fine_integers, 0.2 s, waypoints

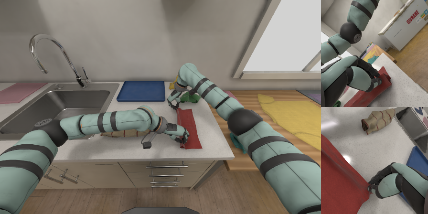R 596 -90 951, 0 -35 -94, 0 94 -35, 0, tips 13 37 103, 18 46 105, 3 44 103. L 387 -89 951, 0 -35 -94, 0 94 -35, 0, tips 14 -37 103, 18 -47 105, 3 -46 104. Base. Head 0 35. Camera 153 0 1365, 73 0 -68, 0 -100 0
59573,-9016,95089,-53,-30893,5556,0,1328,3724,10278,1751,4634,10535,288,4416,10334,38737,-8899,95146,-17,-30867,5585,0,1430,-3657,10254,1814,-4700,10496,333,-4613,10410,0,0,0,0,6109

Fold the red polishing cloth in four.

59535,-8120,94330,-49,-30807,5962,0,1717,6240,8868,1598,2551,9471,399,3870,10039,38772,-8011,94417,-18,-30781,5991,0,1650,-6156,8836,1615,-2796,9551,366,-3838,10004,3,2,0,6,6105
